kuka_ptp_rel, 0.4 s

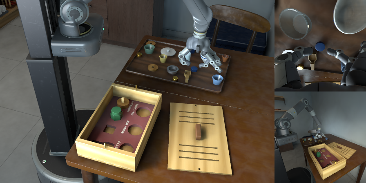R joints -13 47 -8 98 0 43 -2, 626 63 34, 0 0 -100, 98 -19 0, 42, tips 0 -34 157, 30 124 157, 0 31 160, -30 125 157. Torso joints 731. Base. Camera 357 -1231 936, -1 77 -64, 100 2 1

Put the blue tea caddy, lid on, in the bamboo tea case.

PTP_REL {A1 0.43, A2 1.91, A3 0.41, A4 -0.30, A5 0.76, A6 -1.93, A7 0.21}
GRIP(40.0)
SET_thumb({thumb_x 0.0, thumb_y 1.9, thumb_z 0.8})
SET_middle({middle_x 0.0, middle_y 0.3, middle_z -1.5})
